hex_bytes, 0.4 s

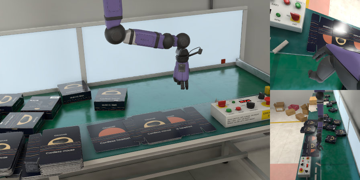R 230 696 1723, 15 80 59, -19 60 -77, 40, tips 15 20 122, 24 75 123, 6 75 123, -9 31 78, -18 32 71. Base. Camera 822, -2 39 92, 100 5 0

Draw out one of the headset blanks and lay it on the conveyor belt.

8039439A5800800800908800800800800800800800800800800800800800800800800800800
